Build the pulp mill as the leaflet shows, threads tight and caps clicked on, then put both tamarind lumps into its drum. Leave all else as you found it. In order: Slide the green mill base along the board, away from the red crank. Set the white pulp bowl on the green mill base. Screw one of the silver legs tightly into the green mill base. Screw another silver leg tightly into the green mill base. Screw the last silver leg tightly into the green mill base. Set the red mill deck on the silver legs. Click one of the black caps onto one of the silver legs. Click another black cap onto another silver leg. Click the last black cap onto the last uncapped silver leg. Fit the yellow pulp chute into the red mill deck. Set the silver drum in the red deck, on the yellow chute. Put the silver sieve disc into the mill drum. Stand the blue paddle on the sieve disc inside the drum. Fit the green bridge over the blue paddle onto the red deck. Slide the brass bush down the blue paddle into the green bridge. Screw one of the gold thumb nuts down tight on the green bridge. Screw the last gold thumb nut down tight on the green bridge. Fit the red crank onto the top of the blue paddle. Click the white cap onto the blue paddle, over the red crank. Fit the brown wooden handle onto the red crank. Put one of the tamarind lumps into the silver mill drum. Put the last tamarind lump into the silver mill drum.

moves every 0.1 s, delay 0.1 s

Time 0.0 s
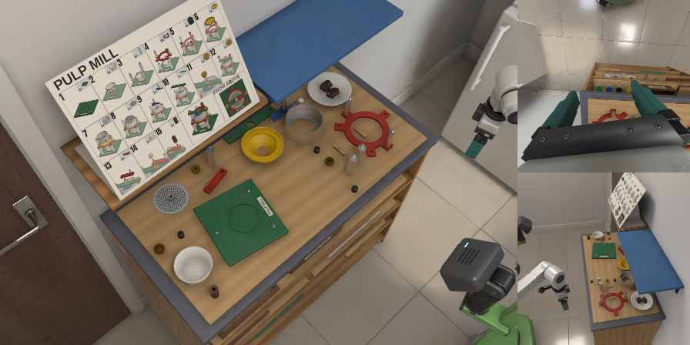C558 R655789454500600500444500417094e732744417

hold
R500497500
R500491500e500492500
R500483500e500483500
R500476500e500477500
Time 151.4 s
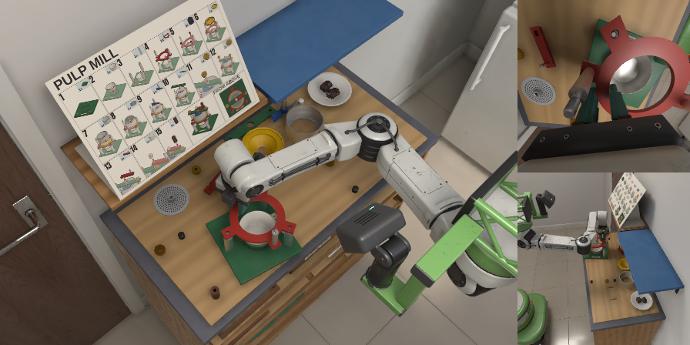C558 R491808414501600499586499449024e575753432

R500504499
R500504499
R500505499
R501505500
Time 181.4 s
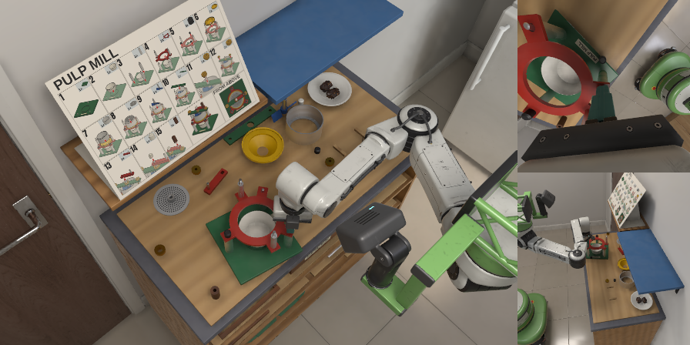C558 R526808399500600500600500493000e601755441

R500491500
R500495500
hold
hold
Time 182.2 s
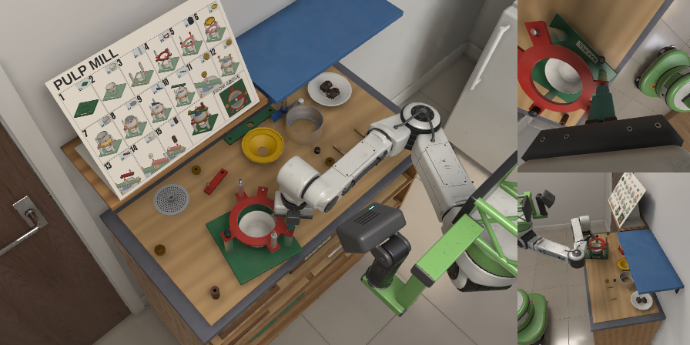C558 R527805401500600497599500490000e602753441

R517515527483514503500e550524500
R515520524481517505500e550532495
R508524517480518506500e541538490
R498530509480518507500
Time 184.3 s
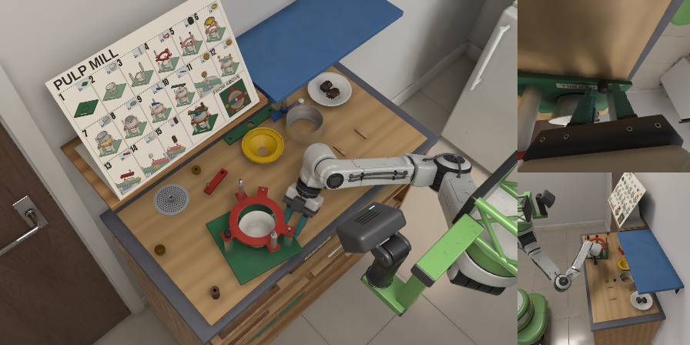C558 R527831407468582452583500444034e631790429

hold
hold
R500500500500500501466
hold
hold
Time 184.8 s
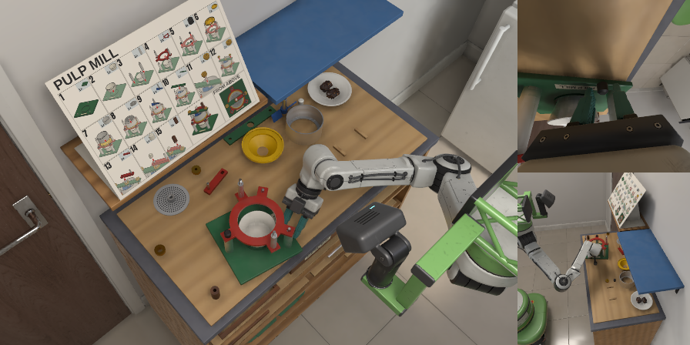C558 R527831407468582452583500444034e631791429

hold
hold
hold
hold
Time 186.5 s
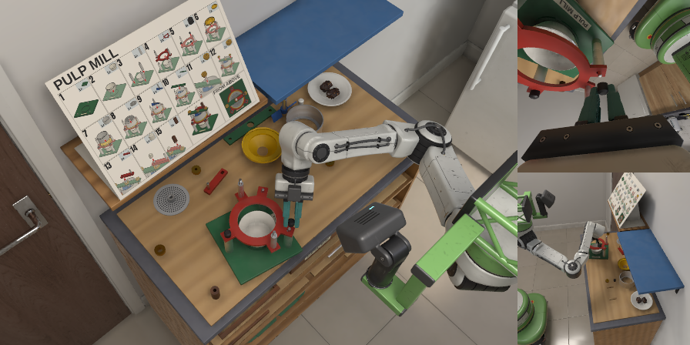C558 R526800397496582443600500492017e613769439

hold
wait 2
R500501500
R500503500
R500505500
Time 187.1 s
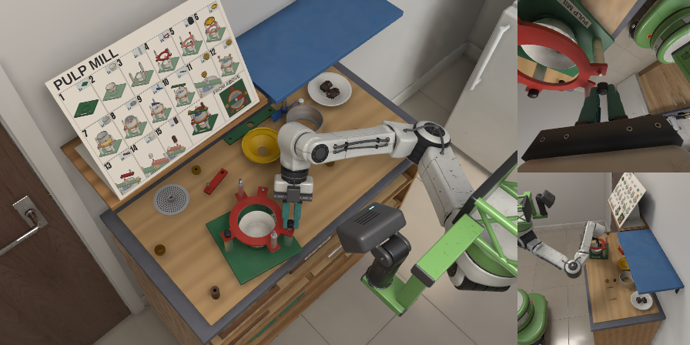C558 R526800397496582442600500493017e612769439

R499506500
R499506500
R500505500
R500505500500500501500
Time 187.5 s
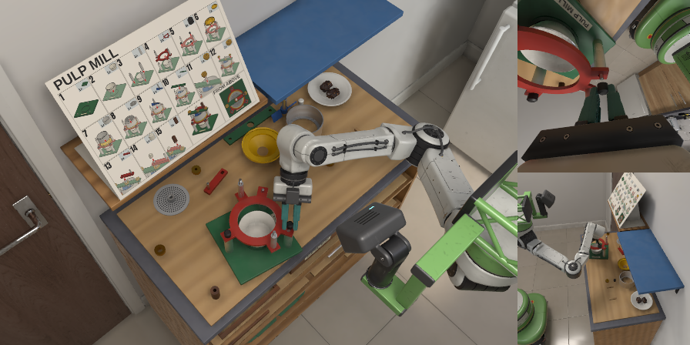C558 R525803397496582442600500493017e612771439

R500505500
R500506500
R500506500
R500506500e500500500
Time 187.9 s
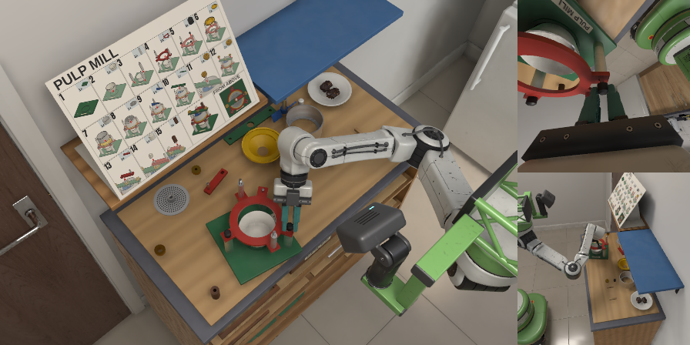C558 R525805397495582442600501493017e612772438

R500505500
R500503500
hold
hold
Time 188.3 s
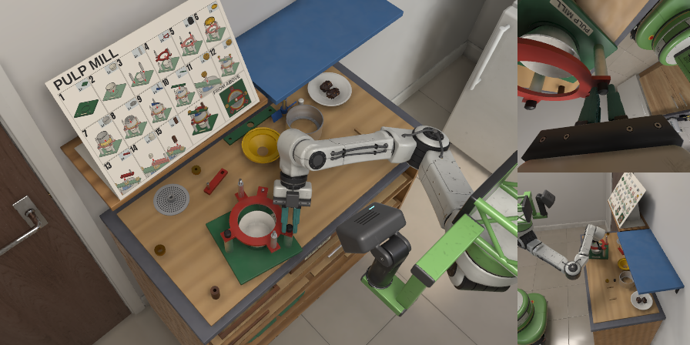C558 R525807397495581442600501493017e613773438

R500500500
R500502500
R500504500
R501506500
R501508500
R501511499
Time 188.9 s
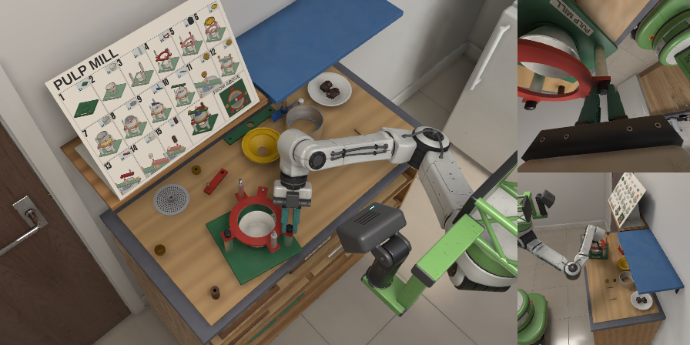C558 R525808397495581442600501493017e613773438

R500512500
R500515500
R500516500
R500500500500500500500
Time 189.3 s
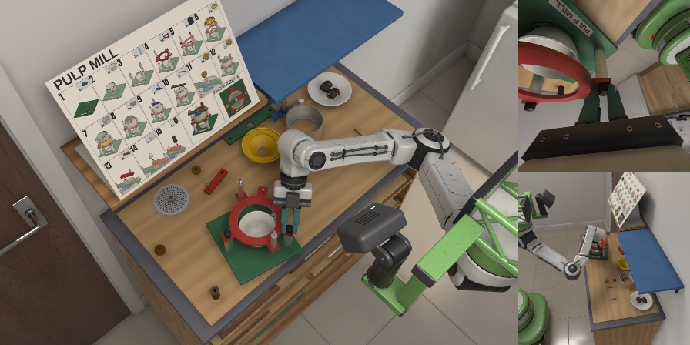C558 R525809397495581441600501493018e613774438

R500500500501500500500
hold
hold
hold
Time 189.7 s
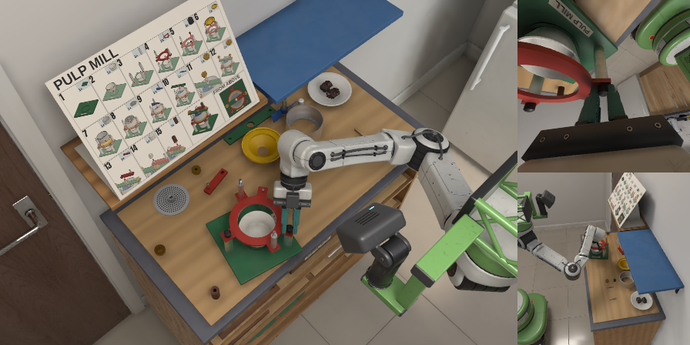C558 R525809397495581442600501493017e613775438

hold
R500499500501500500500
R500498500
hold
hold
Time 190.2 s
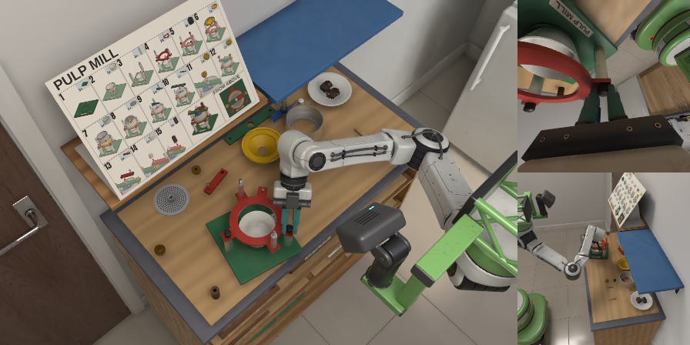C558 R525809397495582442600501493017e613774438

hold
R500498500500500500500
R500499500
R500500500
hold
hold
R500500500500500500512
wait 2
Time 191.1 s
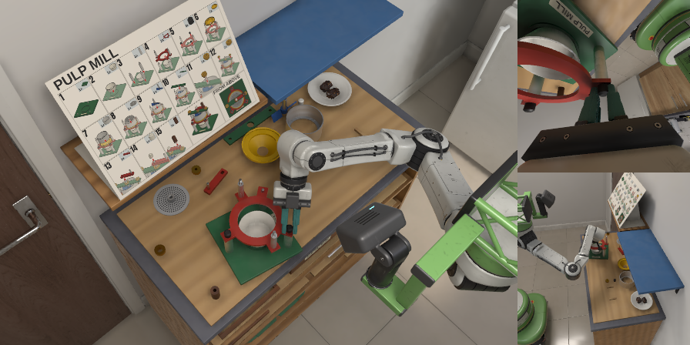C558 R525809397495581442600501493017e613774438

hold
hold
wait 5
R501498501
R501496503
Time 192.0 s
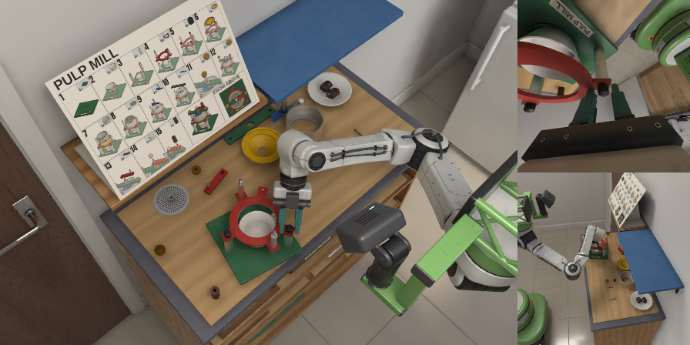C558 R525809397495581442600501493029e613774438

R500493505
R500490506
R502491510500500500505
R504495515
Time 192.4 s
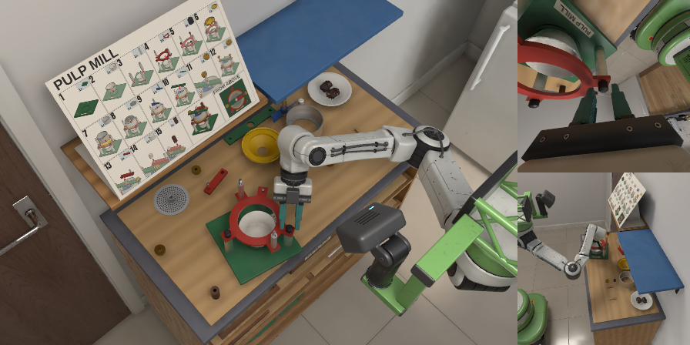C558 R525806399495581442600501493029e613773438

R506499523501500500500e507493502
R510502533503500500500e510491503
R515509545508500499500e514493502
R520516554513500499500e518493502
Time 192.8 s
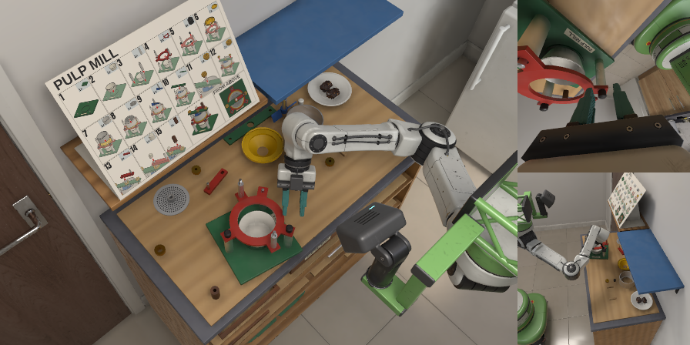C558 R529806410496583445600501493034e616770439

R523524558519500499500e520491502
R525531559524500498500
R524532559526500498500
R522529560524500498500
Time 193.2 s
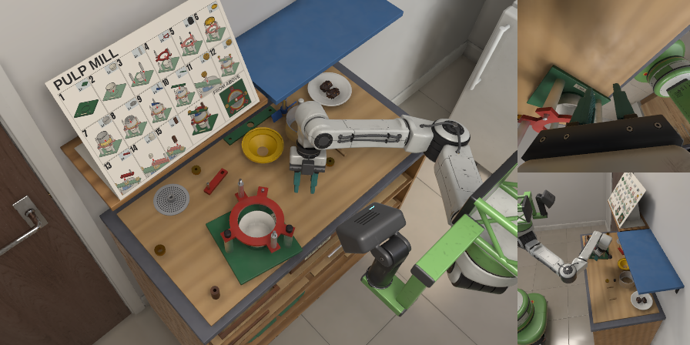C558 R538815432497594466600500493034e624767439

R520524561519500499500e514497499
R518520563514500499500e511496499
R516516562511500500500e504497500
R514513558507500500500
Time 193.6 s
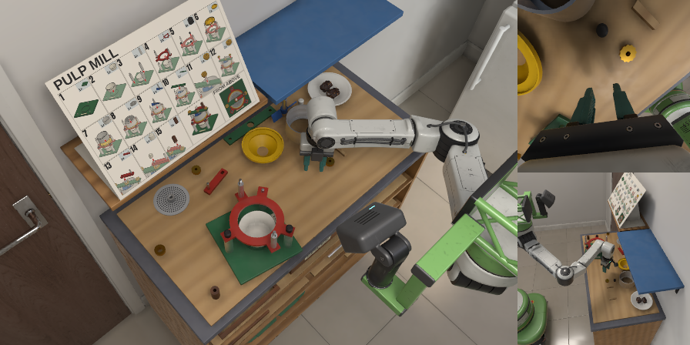C558 R548826460500600494600500493034e630767439

R511510549505500500500
R507507536
R503504520
R501502508
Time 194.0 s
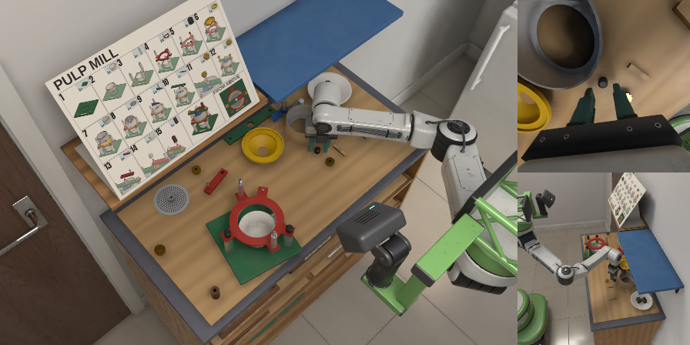C558 R552830478500600499600500493034e628767439

R500500502
hold
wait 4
R499500499
hold
